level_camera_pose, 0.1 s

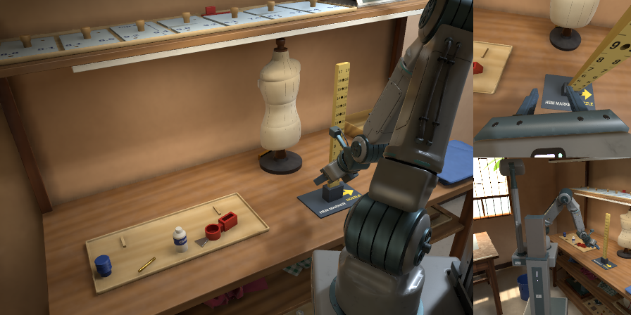R 230 615 970, -30 72 62, 81 -15 57, 56. Base. Camera 1533, -3 48 87, 100 6 0
R557654492470572562581485557056 B500500500

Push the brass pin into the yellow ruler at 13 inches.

R546658489474579555572478565056
